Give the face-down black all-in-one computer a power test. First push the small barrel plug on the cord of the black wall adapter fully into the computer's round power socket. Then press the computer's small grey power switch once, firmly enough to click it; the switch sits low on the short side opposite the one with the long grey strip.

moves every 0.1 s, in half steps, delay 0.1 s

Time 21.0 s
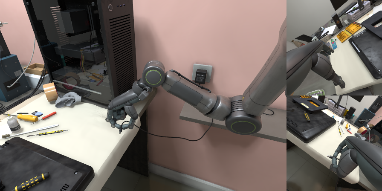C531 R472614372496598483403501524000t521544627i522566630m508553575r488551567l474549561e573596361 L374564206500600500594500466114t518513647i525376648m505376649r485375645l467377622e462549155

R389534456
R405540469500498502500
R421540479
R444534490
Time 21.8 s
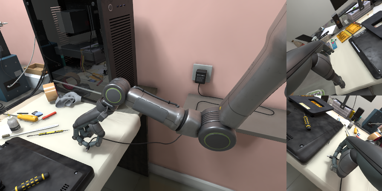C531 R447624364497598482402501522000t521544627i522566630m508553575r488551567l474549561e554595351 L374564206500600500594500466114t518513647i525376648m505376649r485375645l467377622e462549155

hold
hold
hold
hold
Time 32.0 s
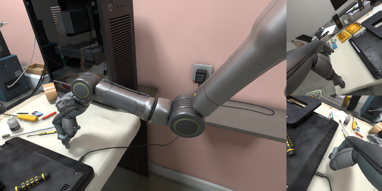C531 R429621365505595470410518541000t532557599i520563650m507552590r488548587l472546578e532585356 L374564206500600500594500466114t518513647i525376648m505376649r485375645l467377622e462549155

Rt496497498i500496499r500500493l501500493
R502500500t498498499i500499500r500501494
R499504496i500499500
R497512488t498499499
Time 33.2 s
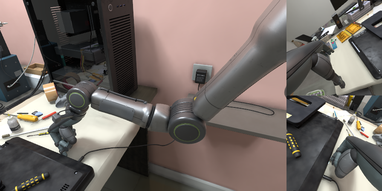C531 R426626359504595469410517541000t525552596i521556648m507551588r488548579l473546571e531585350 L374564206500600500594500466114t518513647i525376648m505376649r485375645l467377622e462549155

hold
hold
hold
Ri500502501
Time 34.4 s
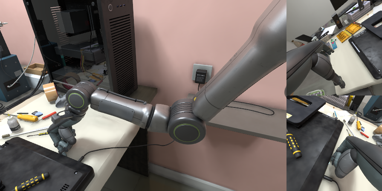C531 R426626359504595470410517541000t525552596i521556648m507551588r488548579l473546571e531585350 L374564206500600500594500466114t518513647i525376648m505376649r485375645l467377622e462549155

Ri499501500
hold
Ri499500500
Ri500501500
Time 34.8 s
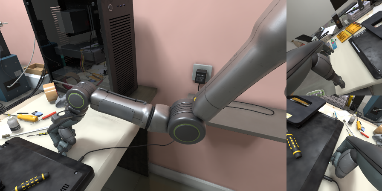C531 R426626359504595470410517541000t525552596i521556648m507551588r488548579l473546571e531585350 L374564206500600500594500466114t518513647i525376648m505376649r485375645l467377622e462549155

Ri500499500
hold
hold
Ri499503501
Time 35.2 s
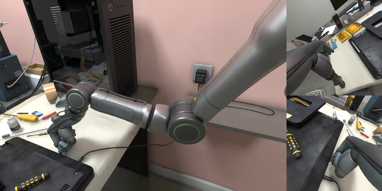C531 R426626359504595470410517541000t525552596i521556648m507551588r488548579l473546571e531585350 L374564206500600500594500466114t518513647i525376648m505376649r485375645l467377622e462549155

hold
hold
hold
hold
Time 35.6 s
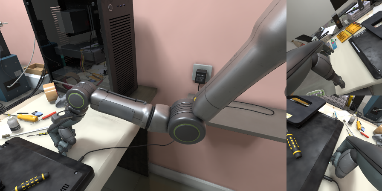C531 R426626359504595470410517541000t525552596i520557648m507551588r488548579l473546571e531585350 L374564206500600500594500466114t518513647i525376648m505376649r485375645l467377622e462549155

hold
hold
Ri499503501
hold
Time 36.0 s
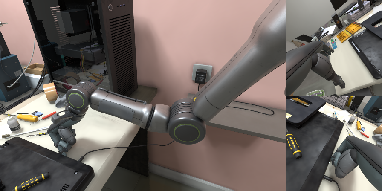C531 R426626359504595469410517541000t525552596i520557648m507551588r488548579l473546571e531585350 L374564206500600500594500466114t518513647i525376648m505376649r485375645l467377622e462549155

hold
hold
hold
hold
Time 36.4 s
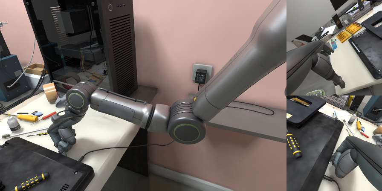C531 R426626359504595469410517541000t525552596i520557648m507551588r488548579l473546571e531585350 L374564206500600500594500466114t518513647i525376648m505376649r485375645l467377622e462549155

hold
hold
hold
hold
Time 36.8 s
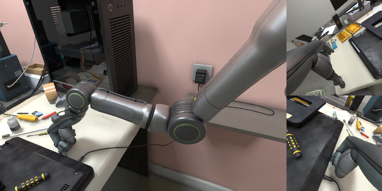C531 R426626359504595469410517541000t525552596i520557648m507551588r488548579l473546571e531585350 L374564206500600500594500466114t518513647i525376648m505376649r485375645l467377622e462549155

hold
hold
hold
hold
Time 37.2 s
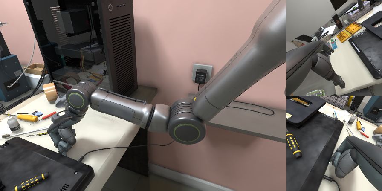C531 R426626359504595469410517541000t525552596i520557648m507551588r488548579l473546571e531585350 L374564206500600500594500466114t518513647i525376648m505376649r485375645l467377622e462549155

hold
hold
hold
hold
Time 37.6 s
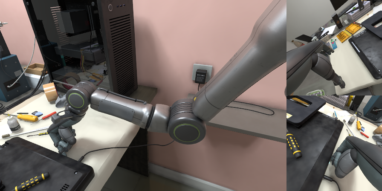C531 R426626359504595469410517541000t525552596i520557648m507551588r488548579l473546571e531585350 L374564206500600500594500466114t518513647i525376648m505376649r485375645l467377622e462549155

hold
hold
hold
hold
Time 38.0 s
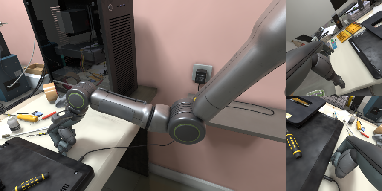C531 R426626359504595469410517541000t525552596i520557648m507551588r488548579l473546571e531585350 L374564206500600500594500466114t518513647i525376648m505376649r485375645l467377622e462549155

hold
hold
hold
hold
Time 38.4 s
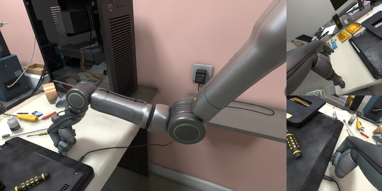C531 R426626359504595469410517541000t525552596i520557648m507551588r488548579l473546571e531585350 L374564206500600500594500466114t518513647i525376648m505376649r485375645l467377622e462549155

R502498500i499503501
R504498507
R510494518
R516486533
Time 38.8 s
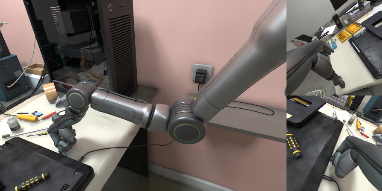C531 R426626359504595469410517541000t525552596i520557648m507551588r488548579l473546571e531585350 L374564206500600500594500466114t518513647i525376648m505376649r485375645l467377622e462549155

R523466548
R528446557i500499500
R530426559i500498499
R527418555i500498499 L504496501
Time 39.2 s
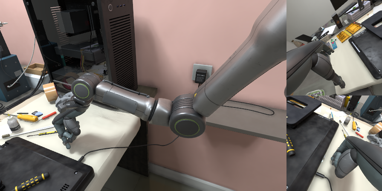C531 R430619368504595469410517541000t525552596i520558648m507551588r488548579l473546571e533585359 L374564206500600500594500466114t518513647i525376648m505376649r485375645l467377622e462549155

R522428544i500499500
R515446531i500498500
R510470518i500499500
hold
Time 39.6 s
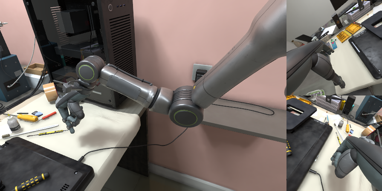C531 R433609374504595469410517541000t525552596i521556648m507551588r488548579l473546571e534582366 L374564206500600500594500466114t518513647i525376648m505376649r485375645l467377622e462549155

hold
Ri500501500
hold
hold
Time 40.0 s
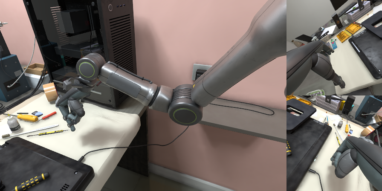C531 R433608374504595469410517541000t525552596i521555647m507551588r488548579l473546571e534582367 L374564206500600500594500466114t518513647i525376648m505376649r485375645l467377622e462549155

Ri500502501
hold
hold
hold
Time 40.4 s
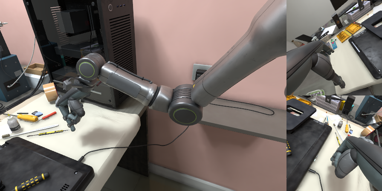C531 R433608374504595469410517541000t525552596i521556648m507551588r488548579l473546571e534582367 L374564206500600500594500466114t518513647i525376648m505376649r485375645l467377622e462549155

L502496501
hold
hold
hold
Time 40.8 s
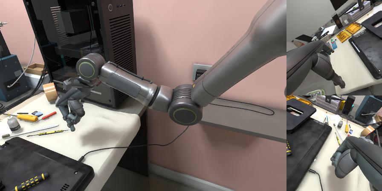C531 R433608374504595469410517541000t525552596i521556648m507551588r488548579l473546571e534582367 L374564206500600500594500466114t518513647i525376648m505376649r485375645l467377622e462549155

hold
hold
hold
hold
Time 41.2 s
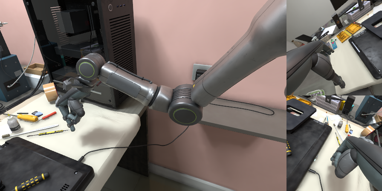C531 R433608374504595469410517541000t525552596i521556648m507551588r488548579l473546571e534582367 L374564206500600500594500466114t518513647i525376648m505376649r485375645l467377622e462549155

hold
hold
hold
hold
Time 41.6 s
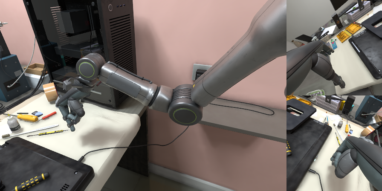C531 R433608374504595469410517541000t525552596i521556648m507551588r488548579l473546571e534582367 L374564206500600500594500466114t518513647i525376648m505376649r485375645l467377622e462549155

hold
hold
hold
hold
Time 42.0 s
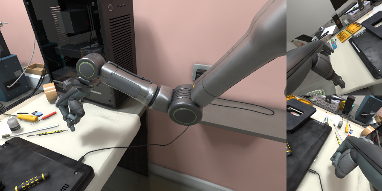C531 R433608374504595469410517541000t525552596i521556648m507551588r488548579l473546571e534582367 L374564206500600500594500466114t518513647i525376648m505376649r485375645l467377622e462549155

hold
hold
hold
hold
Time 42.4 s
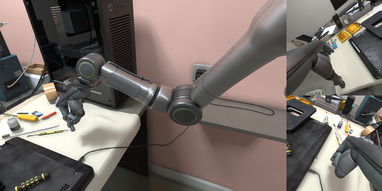C531 R433608374504595469410517541000t525552596i521556648m507551588r488548579l473546571e534582367 L374564206500600500594500466114t518513647i525376648m505376649r485375645l467377622e462549155

hold
hold
hold
hold
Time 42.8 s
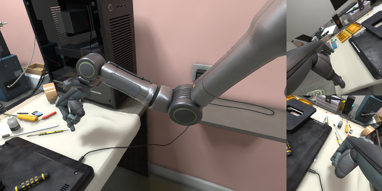C531 R433608374504595469410517541000t525552596i521556648m507551588r488548579l473546571e534582367 L374564206500600500594500466114t518513647i525376648m505376649r485375645l467377622e462549155

hold
hold
hold
hold
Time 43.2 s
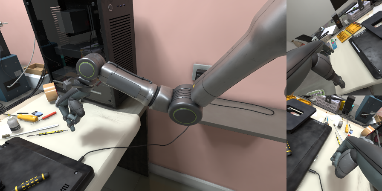C531 R433608374504595469410517541000t525552596i521556648m507551588r488548579l473546571e534582367 L374564206500600500594500466114t518513647i525376648m505376649r485375645l467377622e462549155

hold
hold
hold
hold
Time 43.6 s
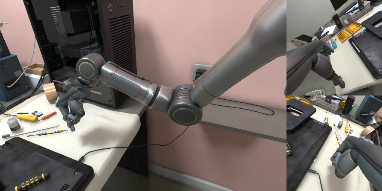C531 R433608374504595469410517541000t525552596i521556648m507551588r488548579l473546571e534582367 L374564206500600500594500466114t518513647i525376648m505376649r485375645l467377622e462549155

hold
hold
hold
hold
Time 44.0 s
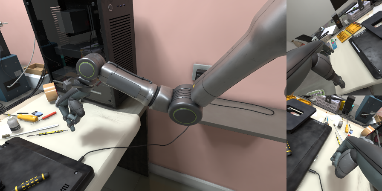C531 R433608374504595469410517541000t525552596i521556648m507551588r488548579l473546571e534582367 L374564206500600500594500466114t518513647i525376648m505376649r485375645l467377622e462549155

hold
hold
hold
hold
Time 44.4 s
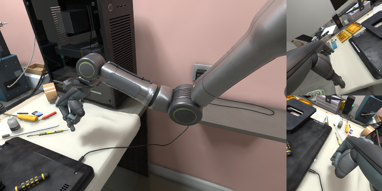C531 R433608374504595469410517541000t525552596i521556648m507551588r488548579l473546571e534582367 L374564206500600500594500466114t518513647i525376648m505376649r485375645l467377622e462549155

hold
hold
hold
hold
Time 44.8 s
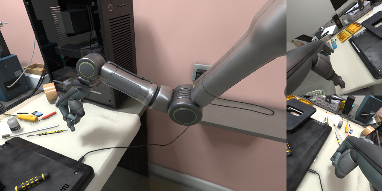C531 R433608374504595469410517541000t525552596i521556648m507551588r488548579l473546571e534582367 L374564206500600500594500466114t518513647i525376648m505376649r485375645l467377622e462549155

hold
hold
hold
hold
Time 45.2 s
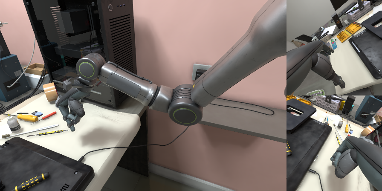C531 R433608374504595469410517541000t525552596i521556648m507551588r488548579l473546571e534582367 L374564206500600500594500466114t518513647i525376648m505376649r485375645l467377622e462549155

hold
hold
hold
hold
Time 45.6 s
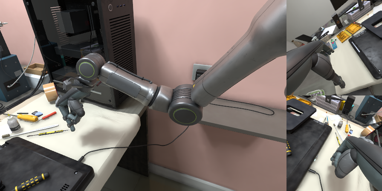C531 R433608374504595469410517541000t525552596i521556648m507551588r488548579l473546571e534582367 L374564206500600500594500466114t518513647i525376648m505376649r485375645l467377622e462549155

hold
hold
hold
hold
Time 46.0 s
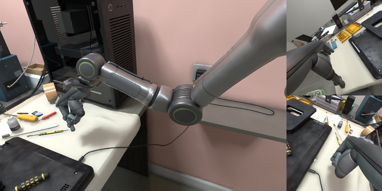C531 R433608374504595469410517541000t525552596i521556648m507551588r488548579l473546571e534582367 L374564206500600500594500466114t518513647i525376648m505376649r485375645l467377622e462549155

done
